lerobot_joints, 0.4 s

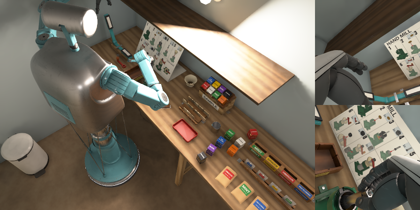R joints 35 25 -47 118 15 -93 42, 448 -111 972, 0 -6 -100, 98 18 -2, 9, tips 15 32 124, 24 55 125, 6 57 125. L joints 95 52 -57 108 71 -99 48, 494 263 1275, 0 0 -100, -100 0 0, 96, tips 15 12 123, 21 -106 124, 4 -106 125. Torso joints 399. Base. Camera -426 -781 2069, 49 34 -81, 56 -83 -1
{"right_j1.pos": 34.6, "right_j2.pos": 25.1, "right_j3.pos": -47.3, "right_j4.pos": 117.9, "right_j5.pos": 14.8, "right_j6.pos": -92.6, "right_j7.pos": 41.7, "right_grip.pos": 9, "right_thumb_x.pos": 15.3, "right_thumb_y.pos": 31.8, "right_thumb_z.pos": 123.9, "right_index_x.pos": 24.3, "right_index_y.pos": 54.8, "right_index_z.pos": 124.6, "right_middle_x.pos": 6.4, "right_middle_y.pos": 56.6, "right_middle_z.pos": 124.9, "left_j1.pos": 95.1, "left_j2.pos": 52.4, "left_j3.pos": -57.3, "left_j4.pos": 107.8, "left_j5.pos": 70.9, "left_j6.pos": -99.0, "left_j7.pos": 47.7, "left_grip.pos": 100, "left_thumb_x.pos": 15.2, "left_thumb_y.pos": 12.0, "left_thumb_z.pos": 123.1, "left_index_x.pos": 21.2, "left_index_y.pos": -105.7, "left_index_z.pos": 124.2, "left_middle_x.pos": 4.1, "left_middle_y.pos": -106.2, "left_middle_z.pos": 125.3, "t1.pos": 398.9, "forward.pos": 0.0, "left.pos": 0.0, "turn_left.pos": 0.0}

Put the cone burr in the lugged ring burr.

{"right_j1.pos": 34.3, "right_j2.pos": 25.2, "right_j3.pos": -47.4, "right_j4.pos": 117.6, "right_j5.pos": 14.6, "right_j6.pos": -92.0, "right_j7.pos": 41.7, "right_grip.pos": 0, "right_thumb_x.pos": 16.1, "right_thumb_y.pos": 48.6, "right_thumb_z.pos": 118.2, "right_index_x.pos": 21.6, "right_index_y.pos": 47.0, "right_index_z.pos": 121.8, "right_middle_x.pos": 5.6, "right_middle_y.pos": 45.7, "right_middle_z.pos": 119.2, "left_j1.pos": 95.1, "left_j2.pos": 52.5, "left_j3.pos": -57.3, "left_j4.pos": 107.8, "left_j5.pos": 70.9, "left_j6.pos": -98.9, "left_j7.pos": 47.7, "left_grip.pos": 100, "left_thumb_x.pos": 15.2, "left_thumb_y.pos": 12.0, "left_thumb_z.pos": 123.1, "left_index_x.pos": 21.2, "left_index_y.pos": -105.7, "left_index_z.pos": 124.2, "left_middle_x.pos": 4.1, "left_middle_y.pos": -106.2, "left_middle_z.pos": 125.3, "t1.pos": 398.9, "forward.pos": -0.1, "left.pos": -0.2, "turn_left.pos": 0.0}
